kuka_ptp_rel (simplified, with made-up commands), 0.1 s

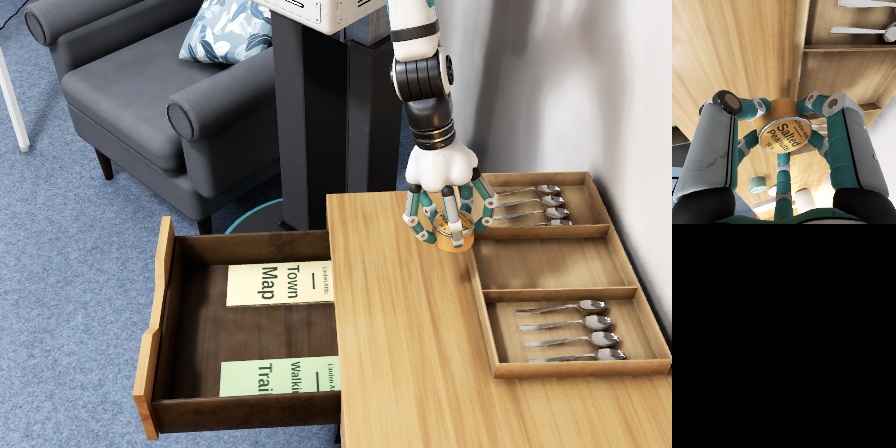R joints -68 44 109 39 13 -49, 236 535 244, -3 31 -95, 18 94 30, 59, tips 0 -38 146, 35 -12 146, 22 30 146, -22 30 146, -35 -12 146. Torso joints 772. Camera 957 931 1008, -54 -48 -69, -66 75 0

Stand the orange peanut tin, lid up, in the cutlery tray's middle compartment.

PTP_REL {A1 -2.25, A2 0.86, A3 -1.94, A4 -2.62, A5 0.09, A6 4.13}
GRIP(44.5)
